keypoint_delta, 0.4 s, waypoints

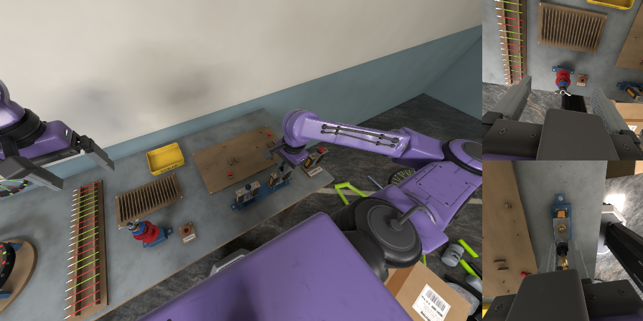R 156 501 320, 0 100 0, 57 0 -82, 19. L -357 314 186, 0 100 0, 89 0 45, 94. Base. Head -27 55. Camera 626, 0 82 58, 100 0 0

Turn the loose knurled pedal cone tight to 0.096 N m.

R500500500491500512510500488 L499499501 B499500500
